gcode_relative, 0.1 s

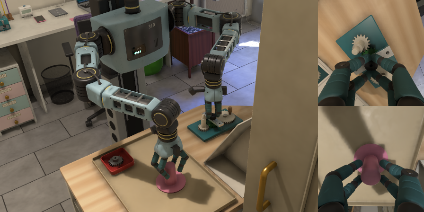R 602 -298 65, 0 0 -100, 10 99 0, 32, tips 19 -24 131, 19 24 131, -19 25 131, -19 -24 131. L 496 17 65, 0 0 -100, -76 65 0, 0, tips 19 7 130, 19 -7 130, -19 -2 129, -19 5 130. Base. Camera 1233 -799 862, -66 50 -56, 64 77 -7

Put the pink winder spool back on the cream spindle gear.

T1 G91 G1 X0.0 Y0.0 Z0.0 A0.0 B0.0 C0.0 S25.1
T1 M100 (thumb) 0.0 1.2 0.0
T1 M100 (index) 0.0 -1.8 0.0
T1 M100 (middle) 0.0 -1.3 0.0
T1 M100 (ring) 0.0 1.4 0.0
T2 G91 G1 X0.0 Y0.0 Z0.0 A0.0 B0.0 C0.0 S4.0
T2 M100 (thumb) 0.0 4.2 1.0
T2 M100 (index) 0.0 -5.1 1.6
T2 M100 (middle) 0.0 -6.1 1.5
T2 M100 (ring) 0.0 5.5 1.1
